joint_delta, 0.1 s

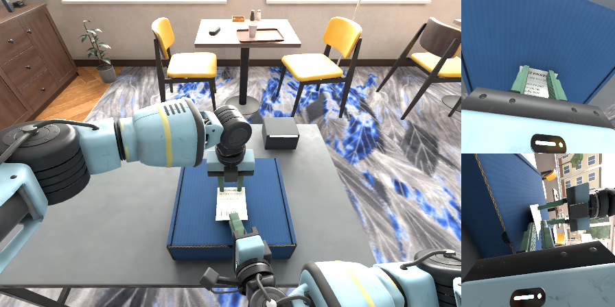R joints 62 25 -99 123 -35 -87 2, 407 -9 121, 93 25 -27, 28 0 96, 12. L joints 100 7 -97 72 83 -80 68, 520 -1 102, 0 0 -100, 2 -100 0, 37. Torso joints 466. Base. Head 0 46. Camera 155 0 605, 70 0 -72, 0 -100 0

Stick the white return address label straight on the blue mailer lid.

R500503485520490480500500 B500500500 E500500
